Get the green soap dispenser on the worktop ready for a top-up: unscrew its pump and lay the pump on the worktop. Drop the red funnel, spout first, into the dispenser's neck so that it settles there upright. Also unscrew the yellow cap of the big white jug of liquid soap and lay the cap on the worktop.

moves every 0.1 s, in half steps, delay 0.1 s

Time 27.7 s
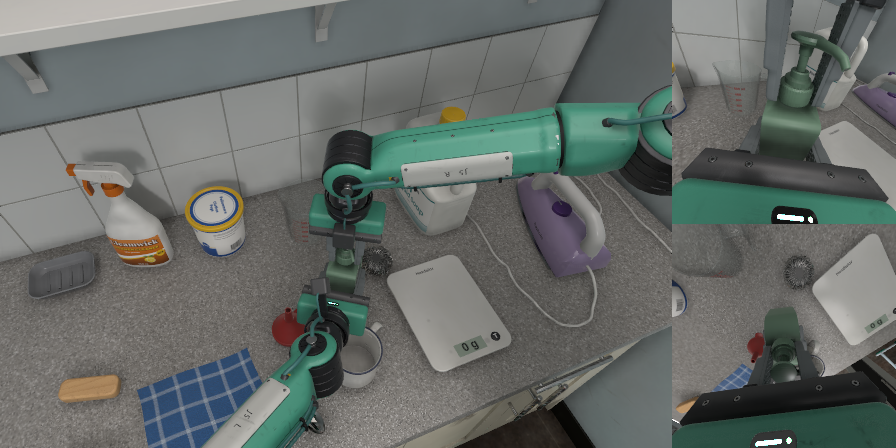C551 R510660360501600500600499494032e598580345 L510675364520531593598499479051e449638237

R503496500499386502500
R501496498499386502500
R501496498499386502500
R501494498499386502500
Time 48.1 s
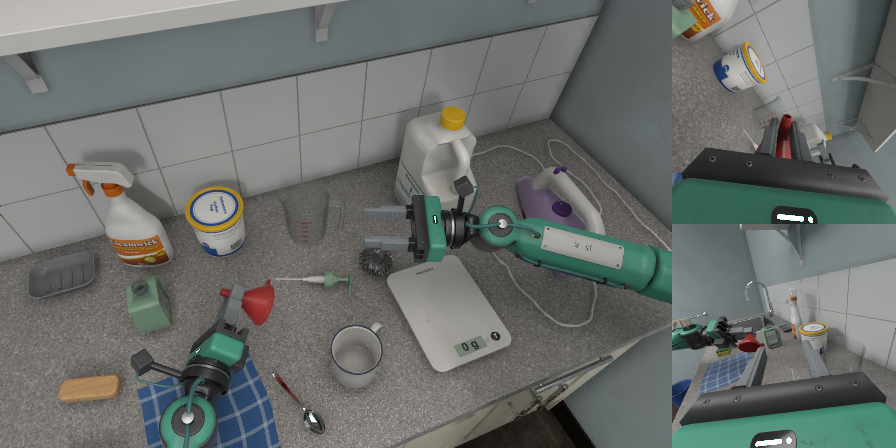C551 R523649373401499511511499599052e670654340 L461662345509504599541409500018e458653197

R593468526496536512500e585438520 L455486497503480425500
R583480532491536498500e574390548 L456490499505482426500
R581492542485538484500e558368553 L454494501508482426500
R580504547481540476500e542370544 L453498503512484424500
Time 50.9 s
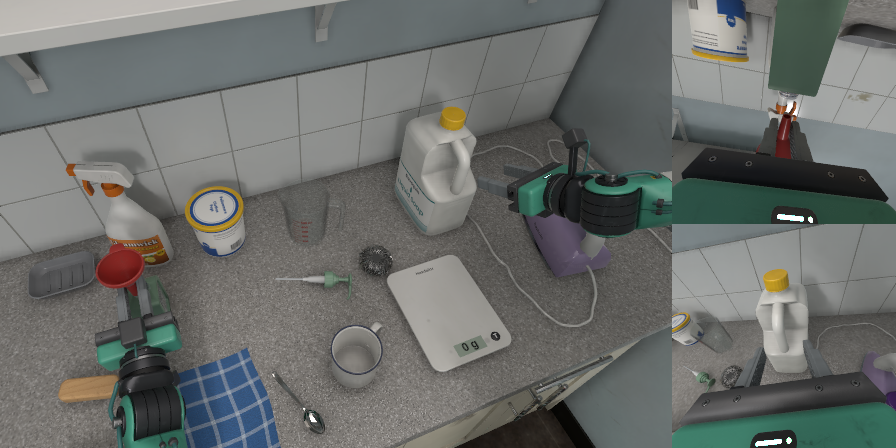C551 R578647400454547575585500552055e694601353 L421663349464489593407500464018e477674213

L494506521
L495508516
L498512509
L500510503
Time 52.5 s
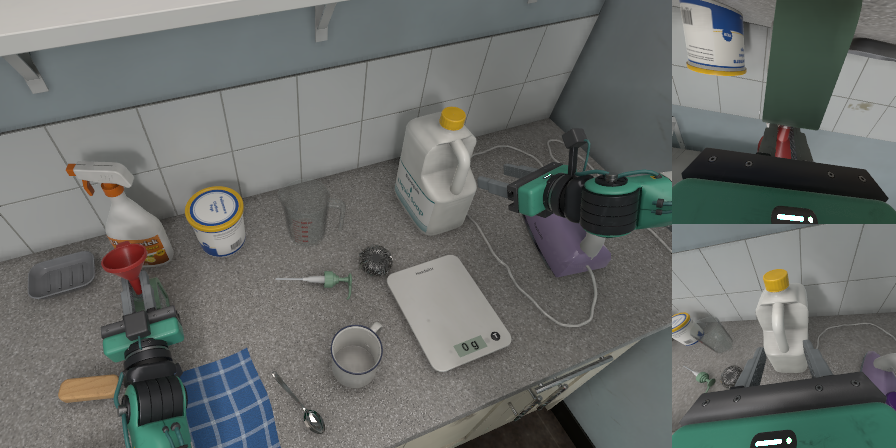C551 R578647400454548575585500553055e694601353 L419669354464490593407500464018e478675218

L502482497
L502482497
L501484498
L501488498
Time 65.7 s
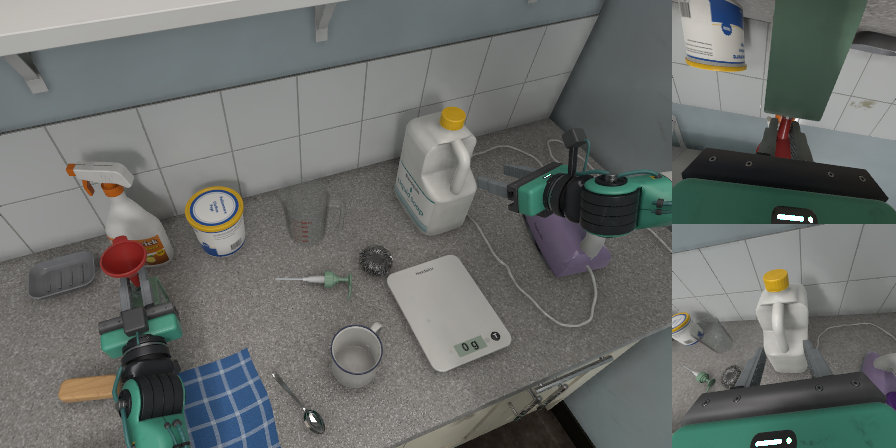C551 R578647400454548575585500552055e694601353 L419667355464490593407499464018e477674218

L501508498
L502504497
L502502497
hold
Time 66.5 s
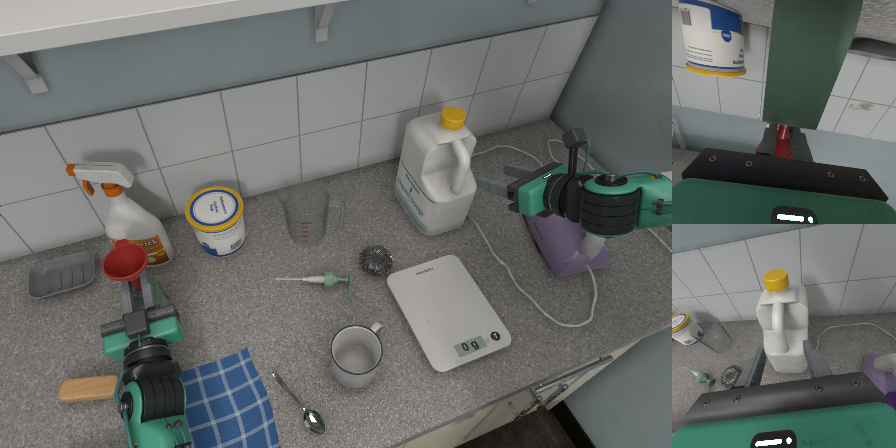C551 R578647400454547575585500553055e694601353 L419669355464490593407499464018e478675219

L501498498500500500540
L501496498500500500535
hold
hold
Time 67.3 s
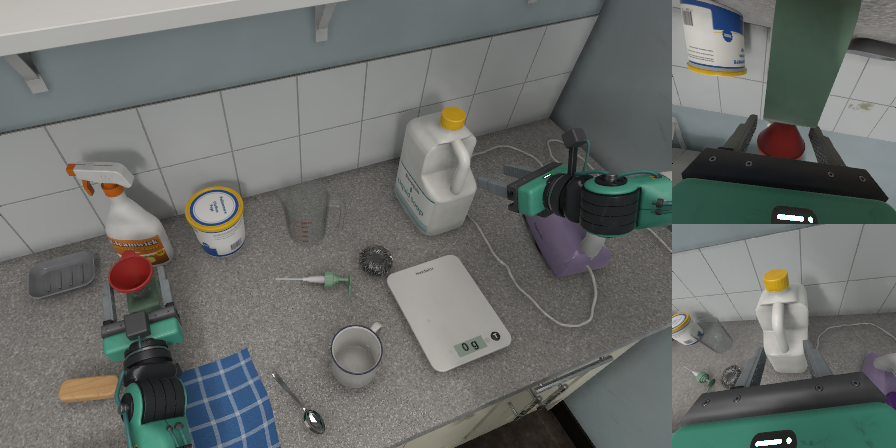C551 R578647400454548575585500553055e694601353 L420669353464490593407500464076e478675217

L526498435
L528498431
L525496439
L518498456
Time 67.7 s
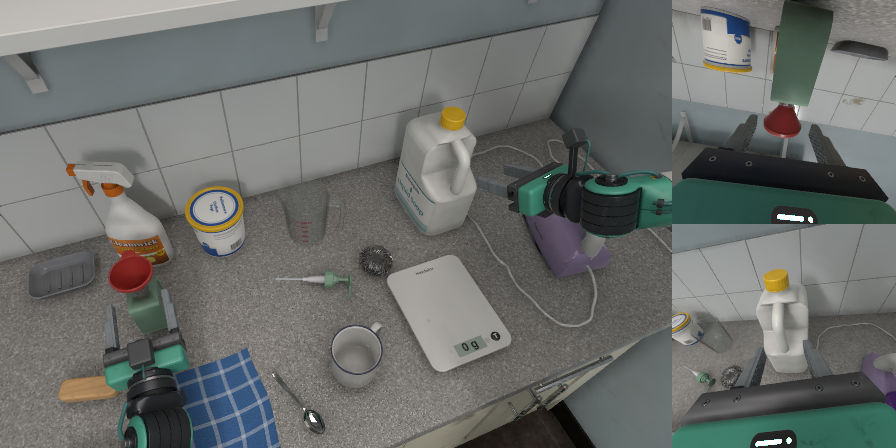C551 R578647400454547575585500553055e694601353 L425669341464490593407500464076e482677204

L509498474
hold
hold
hold
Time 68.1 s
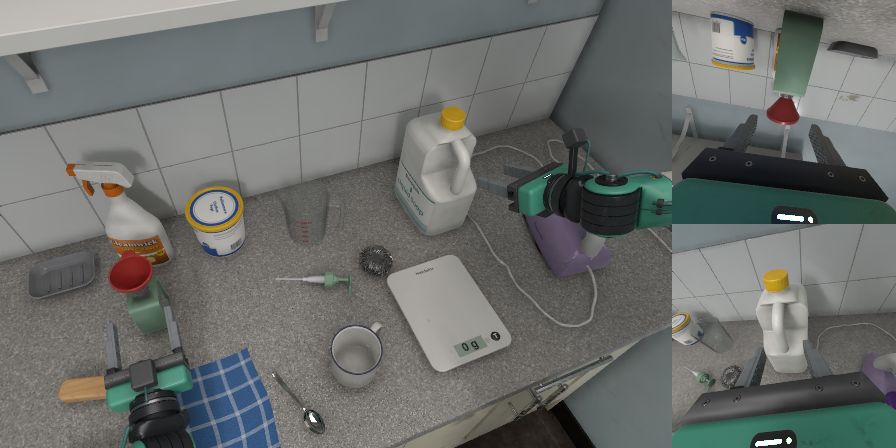C551 R578647400454548575585500552055e694601353 L427669335464490593407499464076e484677198

hold
R495504504
R486514512
R475526524
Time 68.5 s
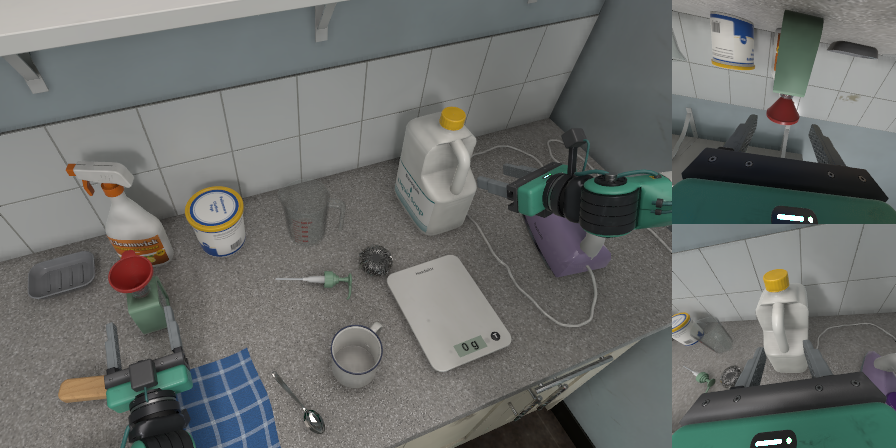C551 R577648401454547575585500552055e692602354 L427668335464490593407499464076e484677198

R468532533 L504498501500500500495
R467532538e456514515 L516492505492500507500
R473532537e460510513 L533482509482502517500
R478530533 L557468517469504532500
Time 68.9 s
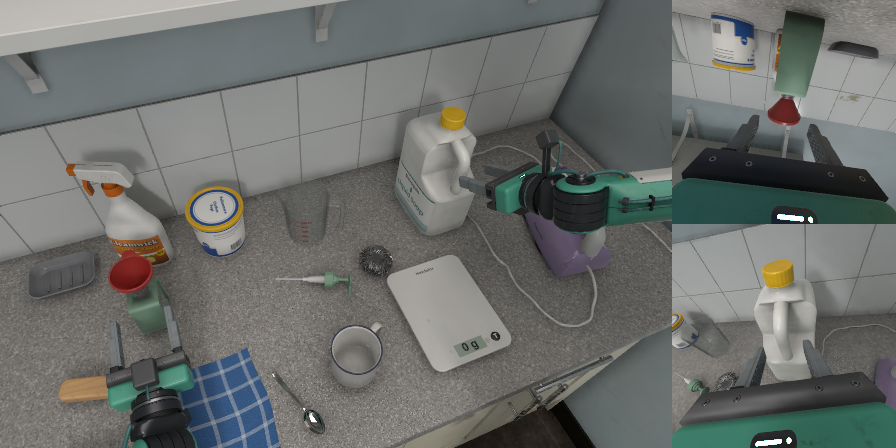C551 R571655408454548575585500552055e684605356 L429668336465492593407495464071e482676197

R480526530 L581458525457504545500e412430492
R487518525 L593452532449504552500e387402508
R491512516502500501460 L596450532445506554500e382388535
R497506508502500501460 L597450530443510553500
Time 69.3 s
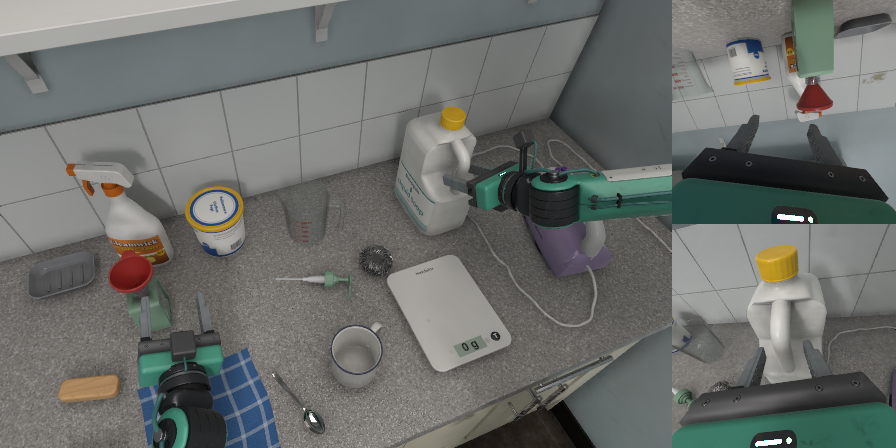C551 R567660414454548575585500552055e680607358 L442660341467508594412461472071e468664197

R502500501500500500460 L597452527443516553500
R503496500500500500475 L595452526445522554500
L597450527445526551500
R502496497 L599448528446528549500
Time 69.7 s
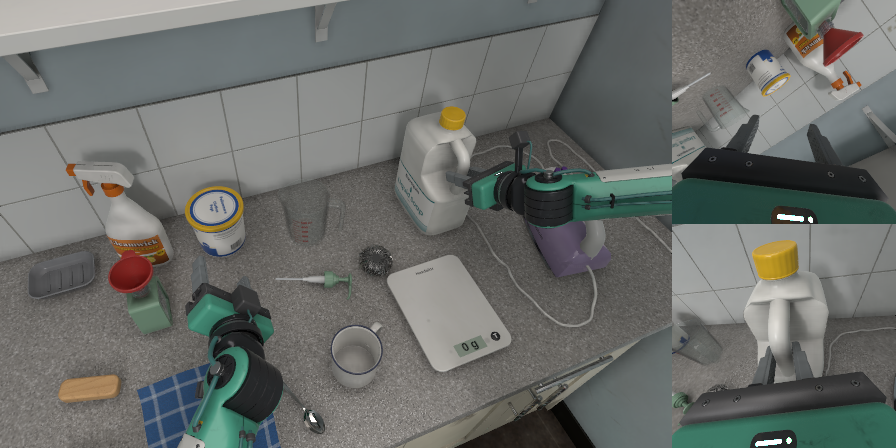C551 R566661415454547575585500552024e679608358 L464649348468535588437422509071e448640216

R502494497 L597448530447532548500
R502488497 L597448530448536546500
R502478497 L599446528448542543500
R502458497 L598446526450546540500
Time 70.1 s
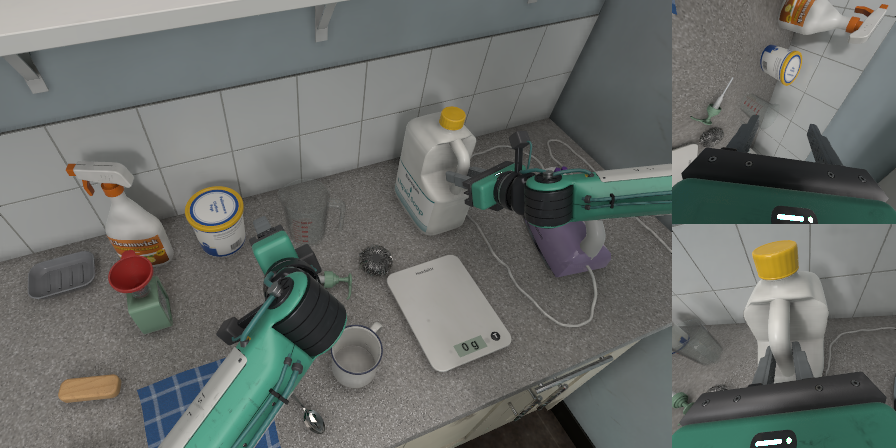C551 R566661415454548575585500552024e679607358 L482640354472555578468418546071e447634236

R500440493 L597446524451548539500
R502436477509500504500 L597446524453550537500
R506442455510500507500 L597444524455552534500
R510456433510500507500 L598444526456556529500
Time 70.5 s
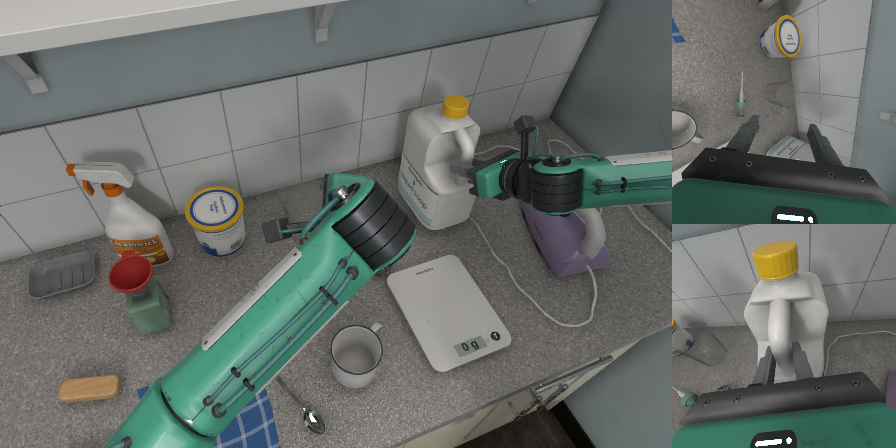C551 R566651412455548575585500552024e682602358 L505628361479576561517441579071e456618270

R510470416508498506500 L599444524457558525500
R510486406506498505500 L598446523457560521500e566424592
R510490403 L596448522458562519500e563396577
R508492399 L595458523461562516500
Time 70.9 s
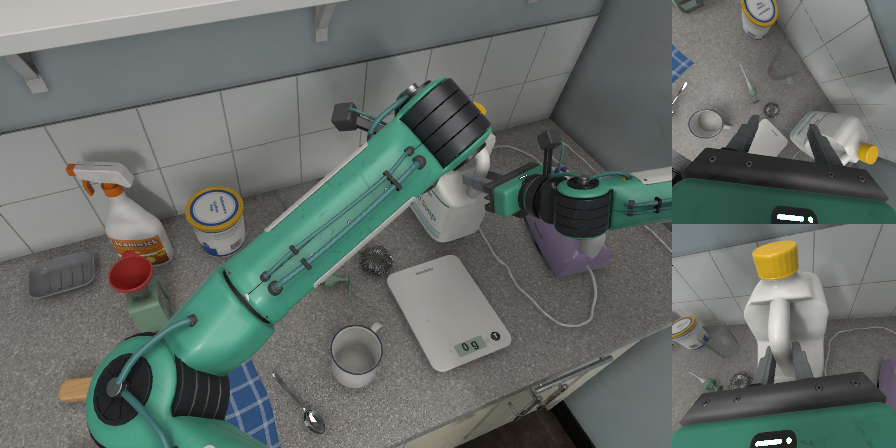C551 R569647398454546576585500552024e685602356 L523618366485589544554470579071e466606286

R508492396 L595470523464562511500
R509494397 L601488525466564505500e583430556
R508490402e488520503 L604496528467568501500e588436553
R507490423e490514503 L603498526468566499500
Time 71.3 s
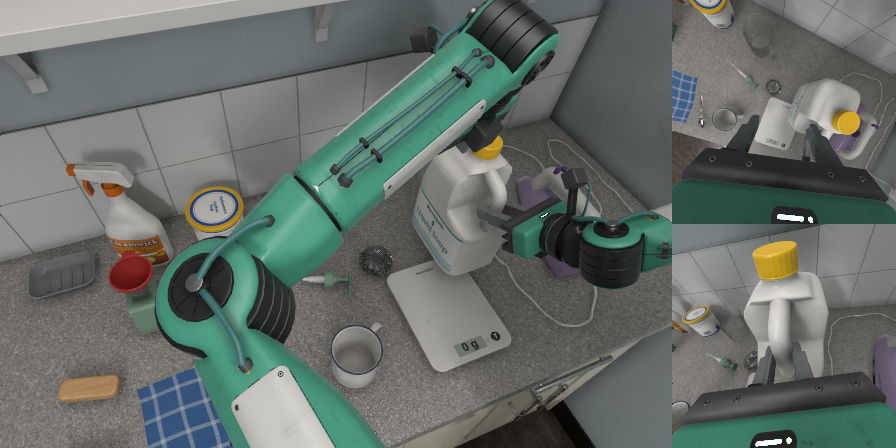C551 R571647375454546576585500552024e684606356 L546612373494598520589496545071e487584302

R502490447e489510502 L601504522471564499500e611480552
R502494474e494508501 L577502517478548499500e589472534
Re497506500 L547500510486532499500e563480522
L519498502494516498500e533494512
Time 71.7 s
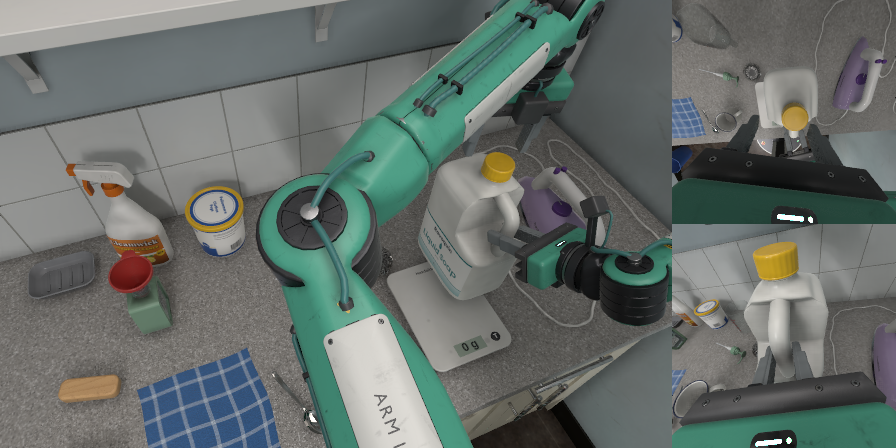C551 R572646366453545576585500552024e683607357 L564613378499600503600500509071e503580309

R496492495508500503500
hold
L498498496
R500492497506500502500
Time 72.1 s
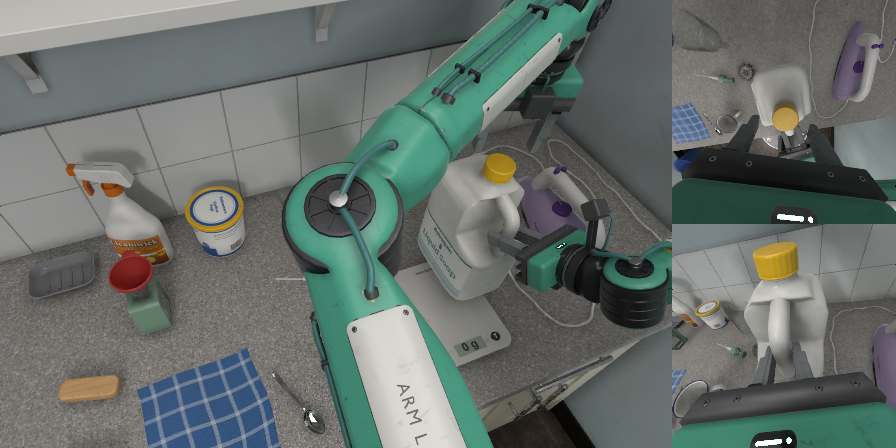C551 R572646365453544576585500552024e683607357 L566613378500600500600500502071e506579310

hold
L499498494
hold
hold
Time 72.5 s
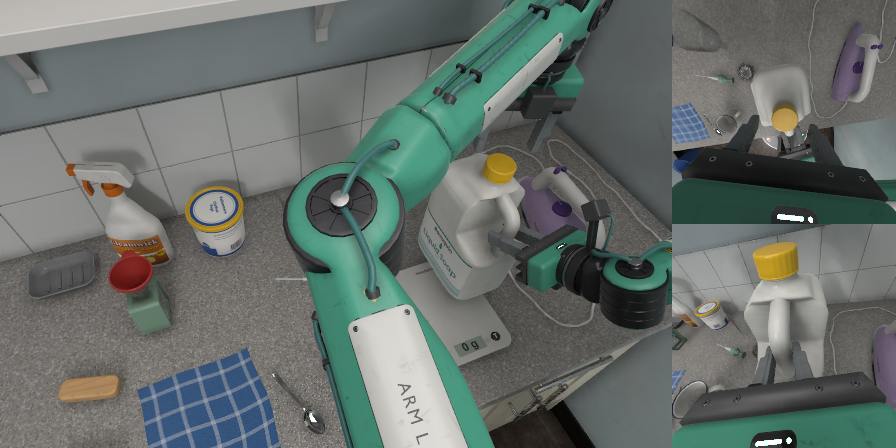C551 R572646366453544577585500552024e683607357 L567613379500600500600500502071e506579310

hold
hold
hold
L500502493
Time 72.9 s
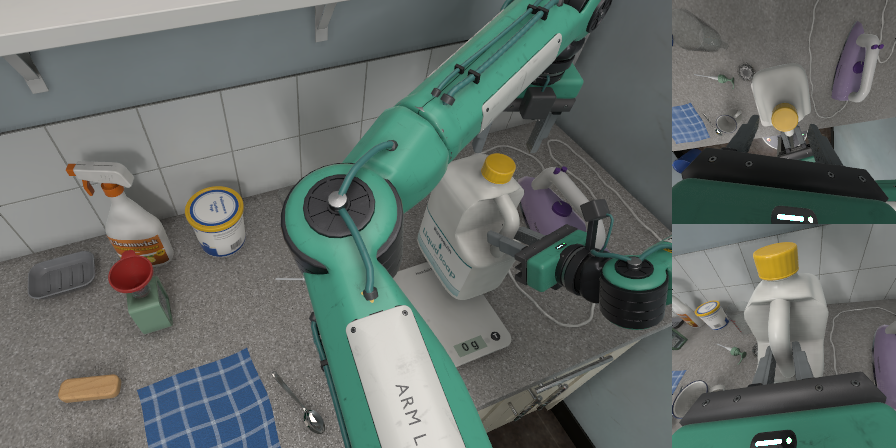C551 R572646366453544577585500552024e683607357 L567613379500600500600500503071e506580310

L501510488
L502522487
L504532488
L504540491
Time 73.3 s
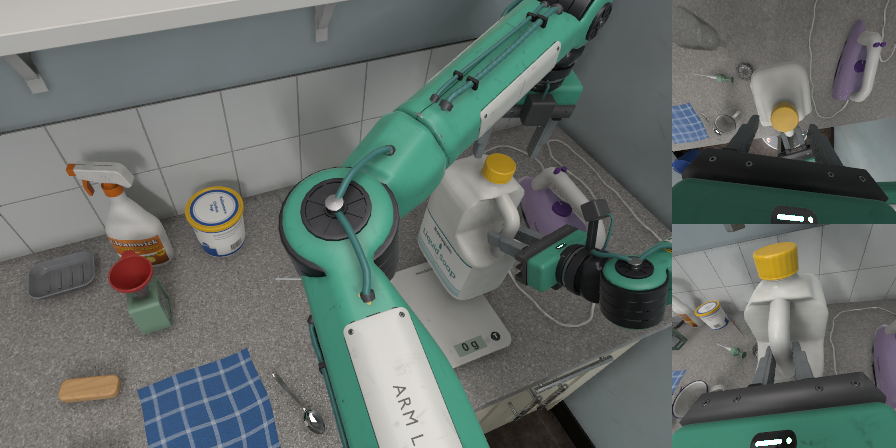C551 R572646366453544577585500552024e683607357 L567616377500600500600500502071e505581310

L502540494
L499530494
L499518494
L499508494
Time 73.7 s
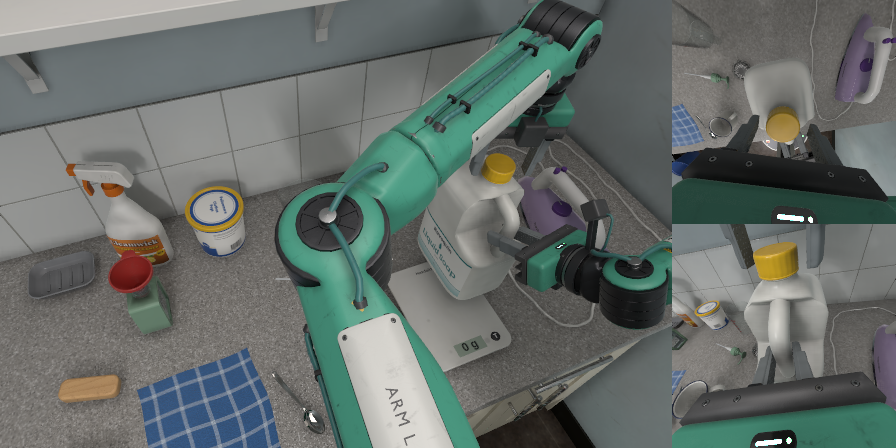C551 R572646366453544577585500552024e683607357 L568624377500600500600500502071e504587310

hold
hold
L498496496500500500460
L498496496500500500460
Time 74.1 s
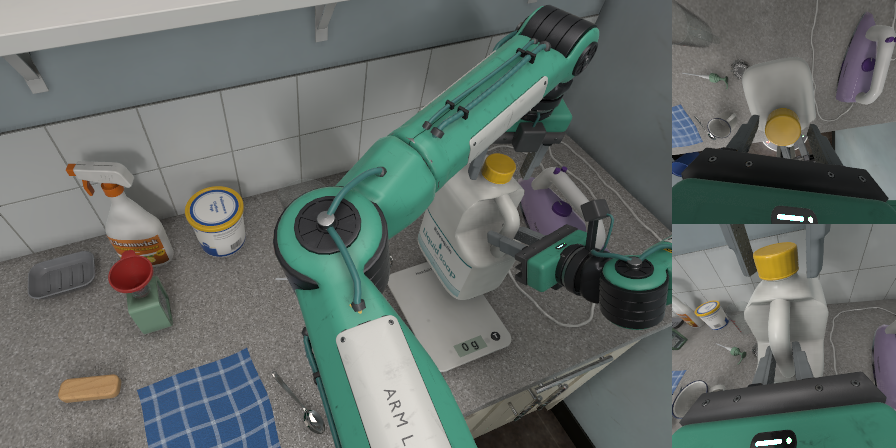C551 R572646366453544577585500552024e683607357 L568625377500600500600500503071e504587310

L501498496500500500460
L501498496500500500460
R498492496506500502500 L501498496500494500490
L501496496500458500490e506496502
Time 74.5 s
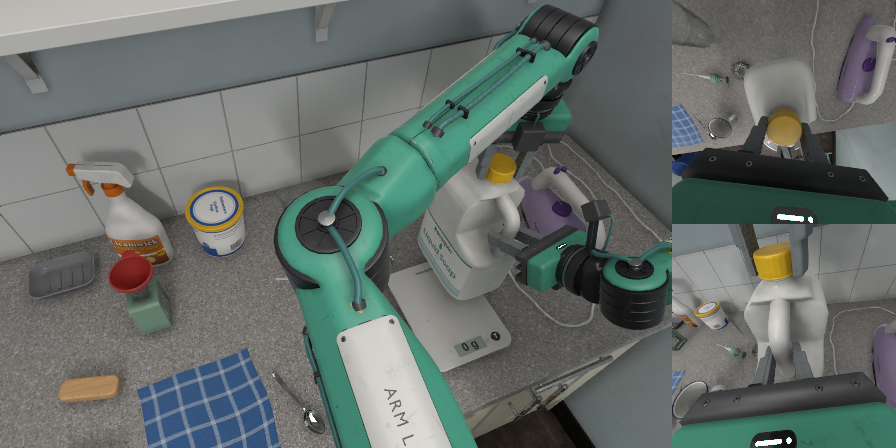C551 R572646366453544577585500552024e683608356 L568625377500600500600500503046e504587310

L501498496501416498490
L502496497501392498500
L501498496501386498500e503498500
Re492496504 L499496494500388500500
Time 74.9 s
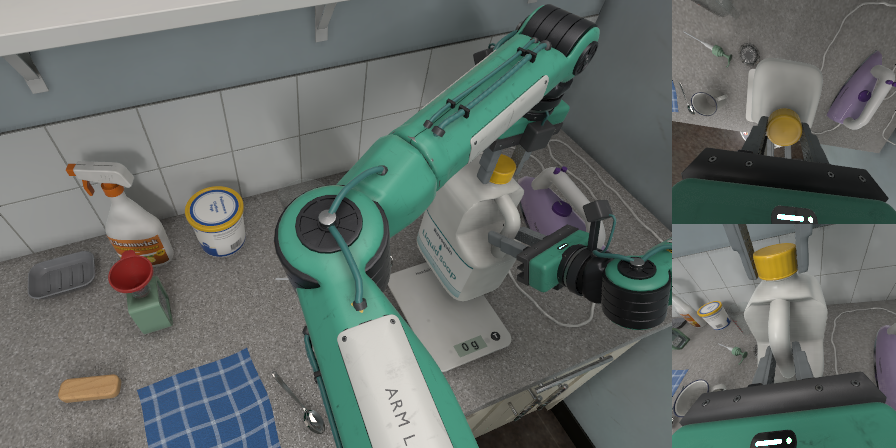C551 R572646366452543576585501553024e684607356 L568625377500600500588500547046e504587310

L499496494500392500500
L499494494499392502500
L500500493498392499500
L500498493497392498500
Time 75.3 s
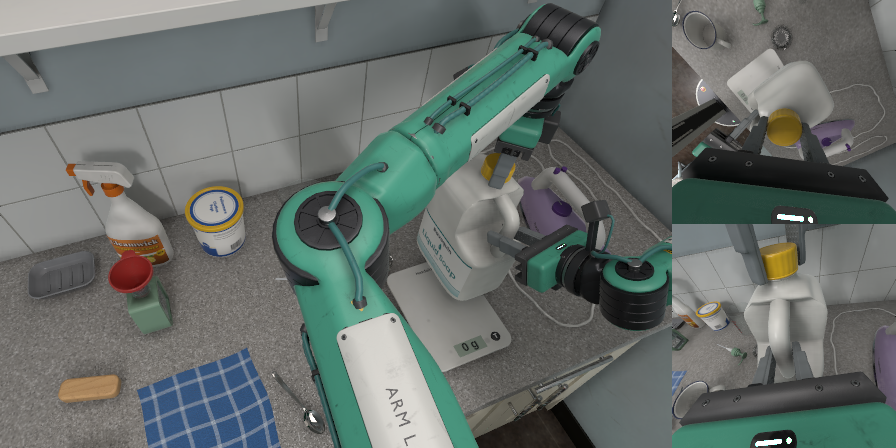C551 R572646365452543577585500553024e683607357 L568625377500600501528499596046e504585310

L499498492497392498500
L499498492496392499500
L499498492497392498500e504500501
L500498490497392498500
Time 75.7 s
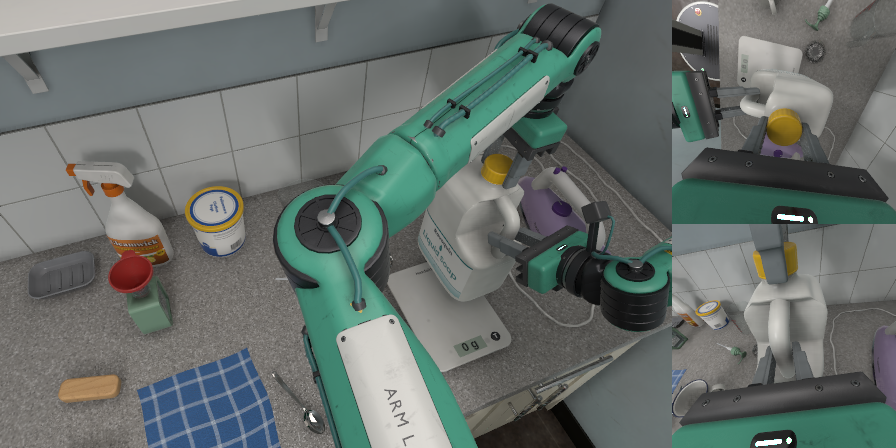C551 R572646365453543577585499553024e682607357 L568625377499600502452498588046e504587310

L502498491497392498500
L502498491495394496500
L503498490496394495500e505502504
L503498490498394496500e502498501
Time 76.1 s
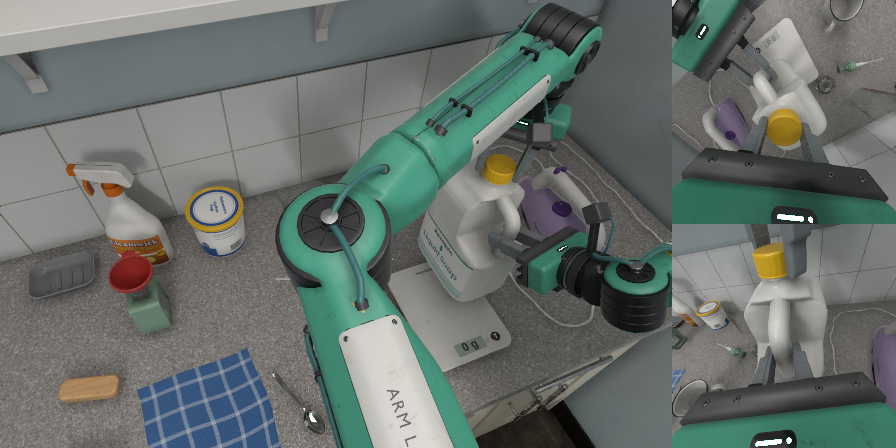C551 R572646365453543577585499553024e682607357 L567625378499600501402498520046e504586310

L503498490498392496500e505502504
L504500488496392495500e504508501
L504500491499392494500
L506500492499394494500
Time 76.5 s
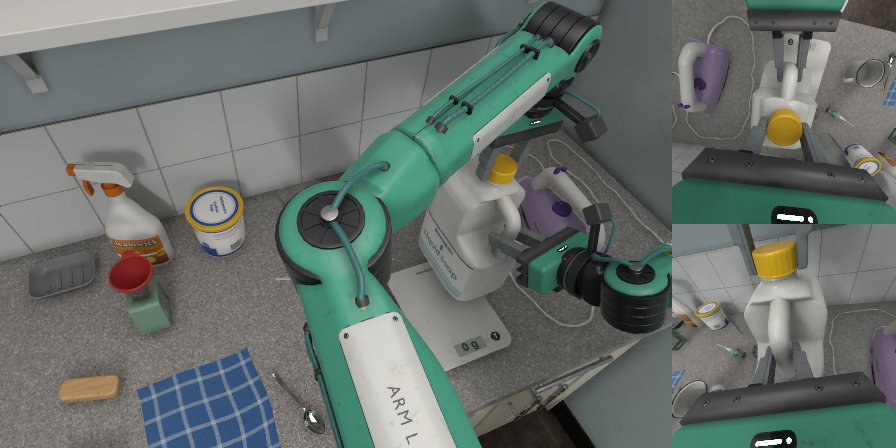C551 R573646365453543578585499552024e682608357 L567625377498600500417499445046e504586310

L506496492501394496500
L506498489501394496500e502504504
L506498489501394496500e500502503
L506500492501394496500e502506501
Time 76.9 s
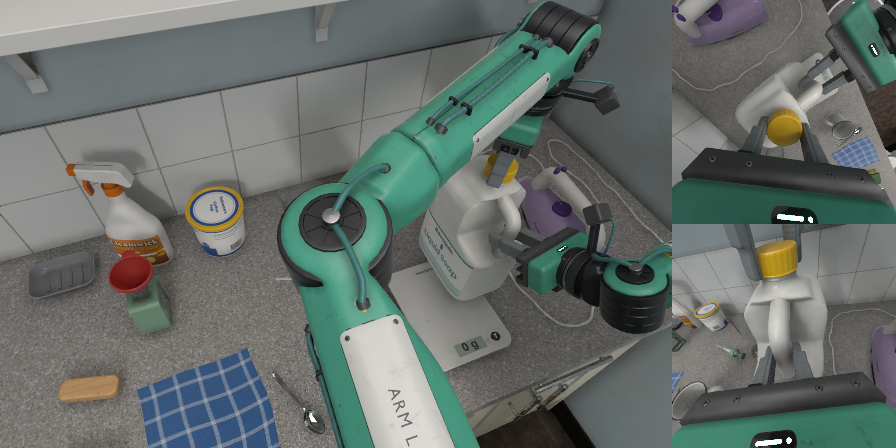C551 R573646365453542578586500552024e682607357 L567624377498600500479500402046e504585310

L505502494501400496500e502506501
L504496495502436497500e503504502
L503490492501476498500
hold
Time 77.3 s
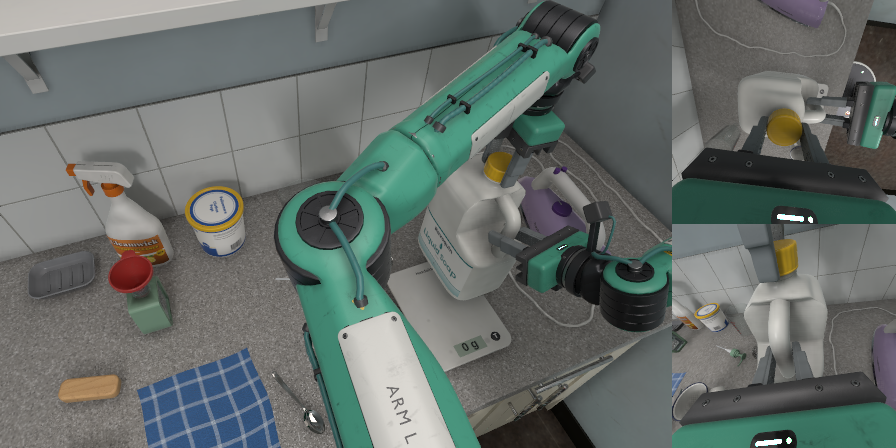C551 R572646366453542578586500551024e682607357 L567624377499600500535501406046e504586310

hold
hold
L504490495
L502480494
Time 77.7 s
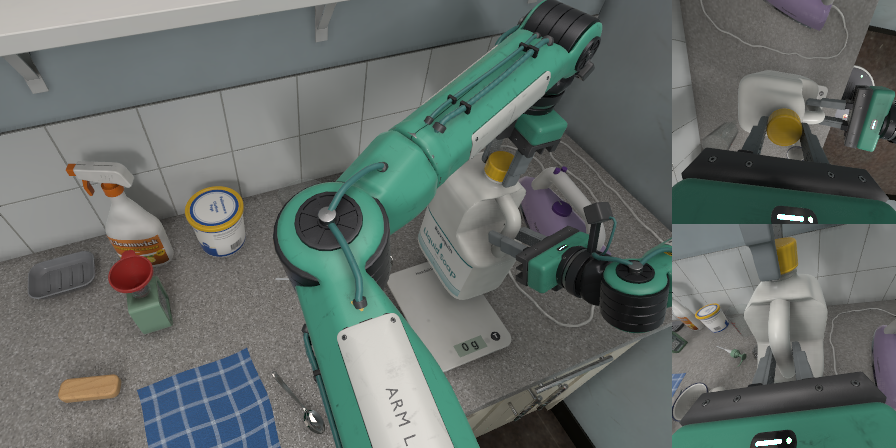C551 R572646365453542578586500551024e682607357 L567623377499600500536501407046e504585310

L498468493
R498496496503498500500 L488460489498504499500
L463464480500510500500
R498492496 L433474473500514500500e441478471
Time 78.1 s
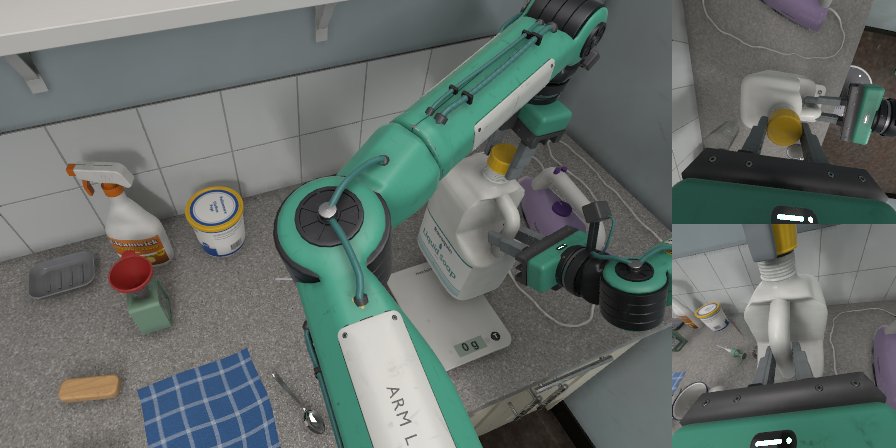C551 R572646366453543577585500552024e683607357 L566617376500600500534500406046e502582309

R497492498 L407486464500518500500e420474460
R494492505 L394492458500520500500e413488456
R495494531 L395504457500522500500e416510455
R494498558 L404520461498520499500e423520453
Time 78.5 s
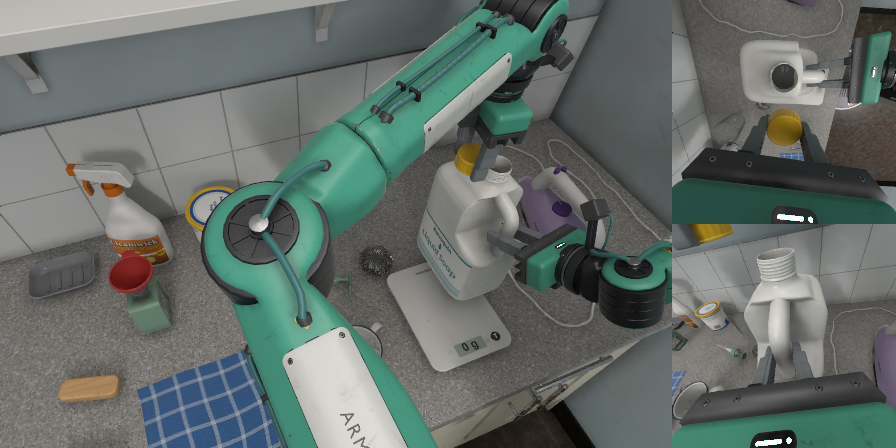C551 R572646366453543577585500553024e683606357 L550615370500600501523501403046e488579302

R494498585 L415542467498520499500
R490494600 L423562470499522502500
R490492604 L424576471499522502500
R489492602 L425580470500520500500
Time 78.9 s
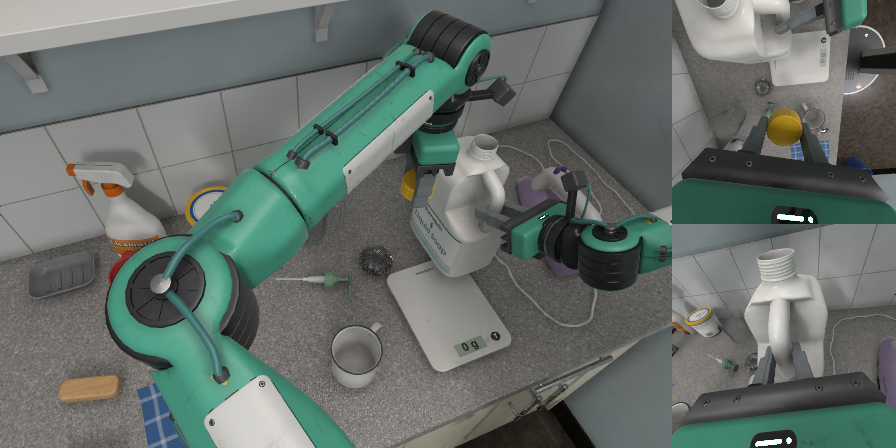C551 R570647383452543576585501553024e686605356 L531623364500600500508500400046e472585292

R490494597 L425582470500520500500
R490498594 L427582468500522500500
R491510583502500497500 L428582469500522500500e459538452
R494522568500502497500 L425582470500522500500e463536453
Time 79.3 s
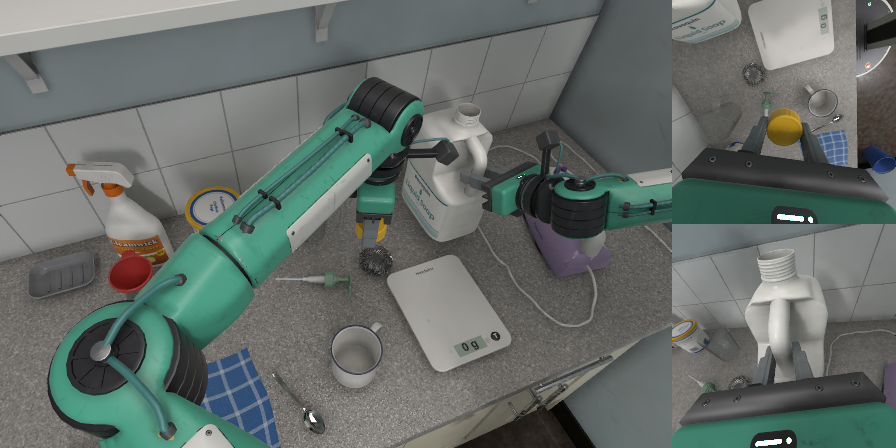C551 R567648404452543577585501553024e684603357 L515641358500600500493500400046e461595282

R499534542500502497500 L427582471500522500500
R500542517501500498500 L427582471500520500500
R502540501 L427582471502520501500
R501526498 L431580472502520501500
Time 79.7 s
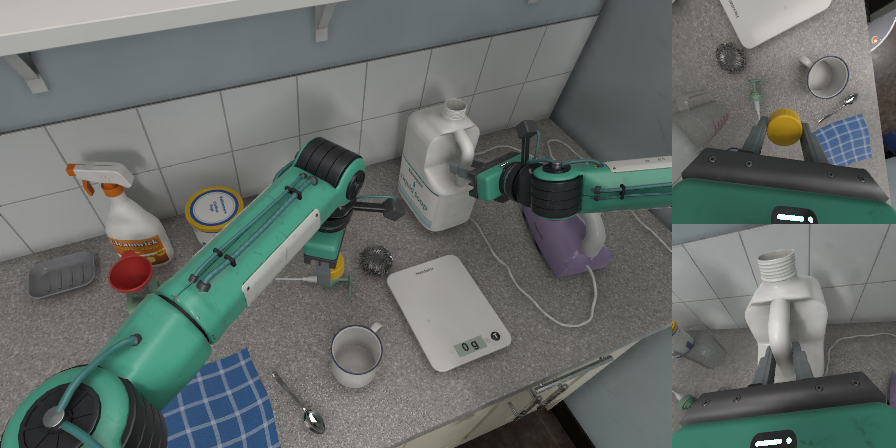C551 R566658415453547575585500553024e680606358 L498661352500600499475500403046e452605268

R501510496 L442584474500522500500
R501508496 L456590482500522500500
R501506498 L477598491500520500500
L491602496502518501500
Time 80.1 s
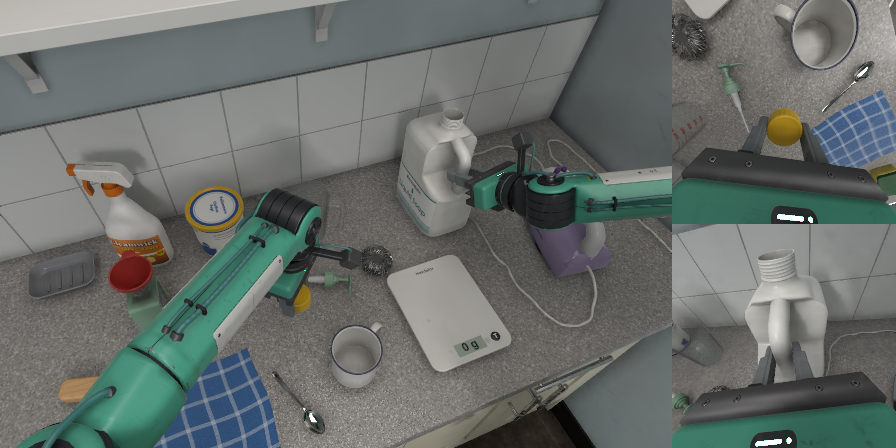C551 R566660415453545576585500552024e680609357 L487678348500600500462500408046e450611263

L498592499502516501500
L501576498500512500500
L503552500
L503534500
